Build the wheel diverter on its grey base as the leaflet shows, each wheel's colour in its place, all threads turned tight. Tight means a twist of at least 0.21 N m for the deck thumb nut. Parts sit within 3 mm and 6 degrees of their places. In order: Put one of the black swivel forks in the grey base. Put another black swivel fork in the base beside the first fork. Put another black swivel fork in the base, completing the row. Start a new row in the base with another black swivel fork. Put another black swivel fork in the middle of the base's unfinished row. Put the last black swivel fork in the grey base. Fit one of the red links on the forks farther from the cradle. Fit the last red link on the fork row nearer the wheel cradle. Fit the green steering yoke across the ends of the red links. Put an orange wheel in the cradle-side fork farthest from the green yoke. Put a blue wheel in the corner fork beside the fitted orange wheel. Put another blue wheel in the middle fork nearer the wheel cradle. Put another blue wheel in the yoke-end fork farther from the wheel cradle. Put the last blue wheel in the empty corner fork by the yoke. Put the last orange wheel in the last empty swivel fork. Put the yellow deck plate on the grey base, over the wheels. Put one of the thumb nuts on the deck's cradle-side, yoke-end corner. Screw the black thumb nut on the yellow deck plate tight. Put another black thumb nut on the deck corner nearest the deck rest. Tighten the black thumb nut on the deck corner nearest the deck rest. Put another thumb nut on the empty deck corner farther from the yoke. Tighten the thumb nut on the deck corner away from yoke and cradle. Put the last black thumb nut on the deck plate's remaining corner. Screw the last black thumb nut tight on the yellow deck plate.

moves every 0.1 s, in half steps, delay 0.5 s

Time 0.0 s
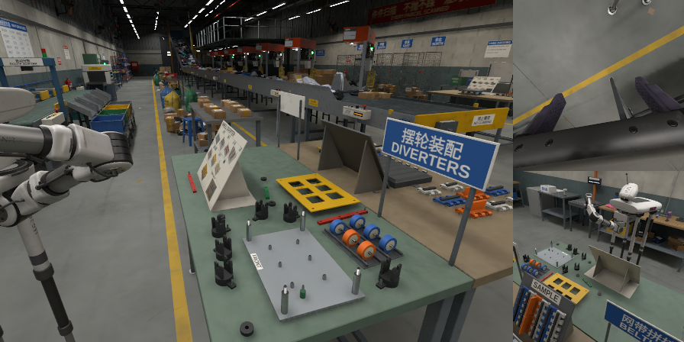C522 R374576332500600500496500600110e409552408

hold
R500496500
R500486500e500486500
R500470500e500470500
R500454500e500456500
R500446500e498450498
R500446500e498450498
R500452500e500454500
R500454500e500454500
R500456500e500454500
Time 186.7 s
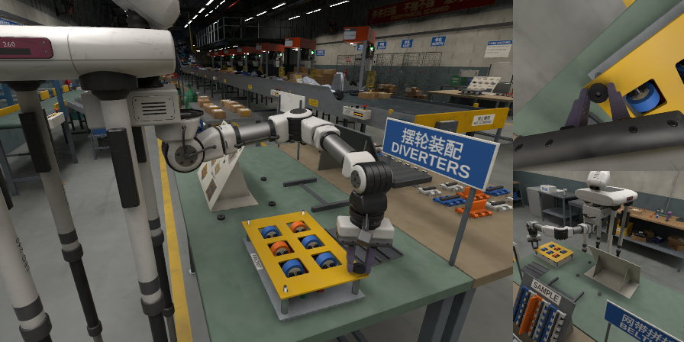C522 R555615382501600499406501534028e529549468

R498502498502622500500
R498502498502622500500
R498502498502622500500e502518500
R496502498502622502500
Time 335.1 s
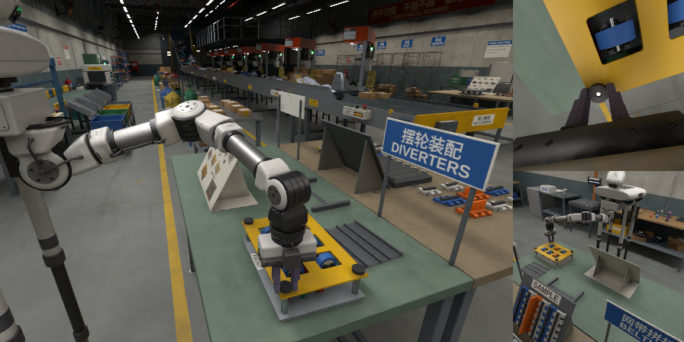C522 R511615367500600499598500517027e454539436

R502500500500620500500
R502500500500620500500
R502500500500620500500
R502500500500622500500
R502500498500622500500
R502500498500622500500
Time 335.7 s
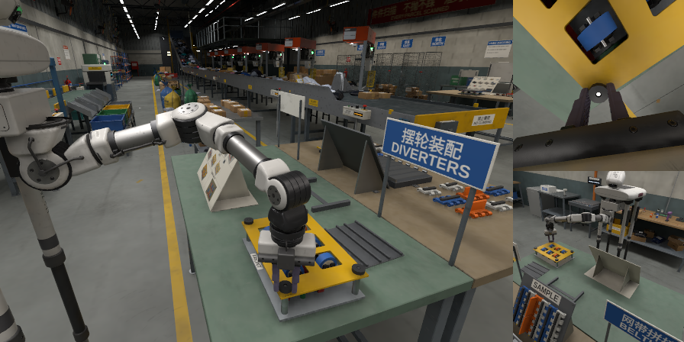C522 R511615367500600499590499457027e454541437

R502500498500620500500
R502500498500620500500
R502500498500622500500
R502500496500622498500
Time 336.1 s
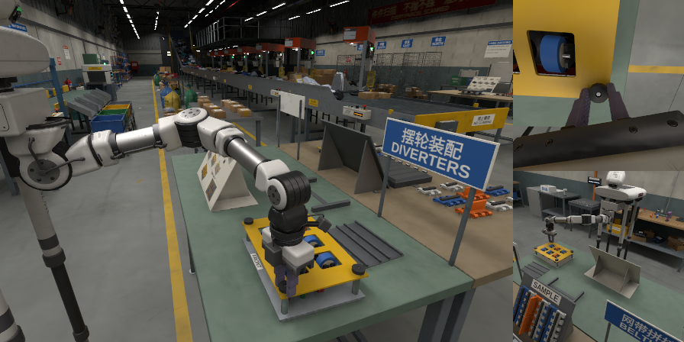C522 R511615368500600499538499407027e455544438

R502500496500622498500
R502500496500622500500
R502500496500622498500
R500500496500622498500
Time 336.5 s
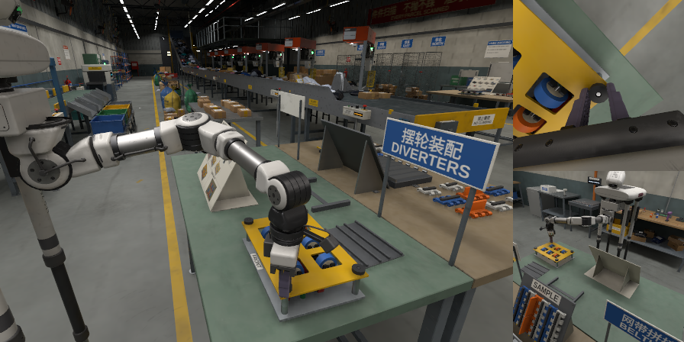C522 R511615368500600499456499410027e455547438

R500500496500620498500
R500500496500622498500
R500500496500622500500
R500500496500622500500
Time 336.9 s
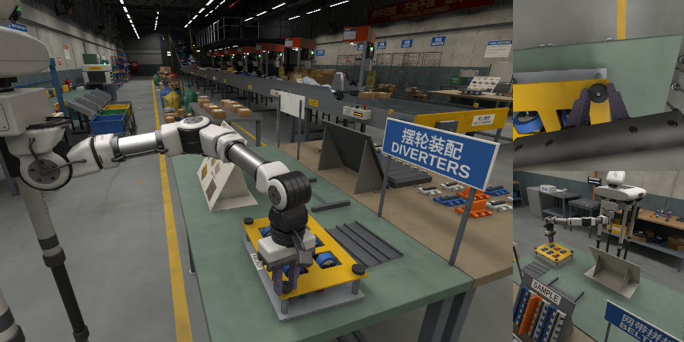C522 R511615368500600499404500474027e455549439

R500500496500622498500
R498500496500622500500
R498500496500622500500
R498500496500622500500
